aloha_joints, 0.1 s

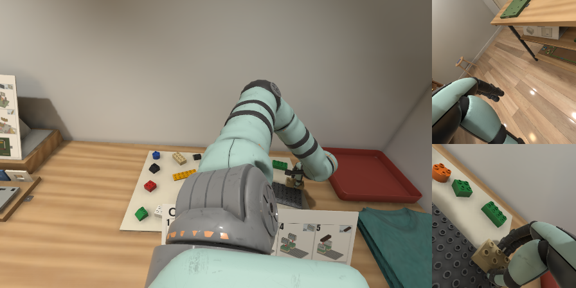R joints -27 93 -107 90 114 63 47, -245 -658 858, 0 0 -100, -13 -99 0, 27, tips 13 20 104, 20 59 106, 5 59 106. L joints -7 -3 -20 144 30 -126 53, 305 152 922, -5 0 -100, -100 0 5, 81, tips 13 10 103, 18 -89 104, 3 -89 105. Torso joints 304. Base. Head -84 38. Camera 32 -88 1446, 4 -78 -62, -99 -11 6
[-0.123, -0.047, -0.355, 2.511, 0.518, -2.199, 0.927, 1.00, 0.013, 0.010, 0.103, 0.018, -0.089, 0.104, 0.003, -0.089, 0.105, -0.469, 1.619, -1.873, 1.570, 1.996, 1.100, 0.821, 0.33, 0.013, 0.020, 0.104, 0.020, 0.059, 0.106, 0.005, 0.059, 0.106, 0.304, 0.000, 0.000, 0.000, -1.465, 0.664]

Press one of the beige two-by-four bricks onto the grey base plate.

[-0.123, -0.047, -0.355, 2.511, 0.518, -2.199, 0.927, 1.00, 0.013, 0.010, 0.103, 0.018, -0.089, 0.104, 0.003, -0.089, 0.105, -0.452, 1.587, -1.876, 1.545, 2.042, 1.065, 0.829, 0.15, 0.014, 0.035, 0.100, 0.020, 0.051, 0.104, 0.005, 0.051, 0.103, 0.304, 0.000, 0.000, 0.000, -1.464, 0.664]
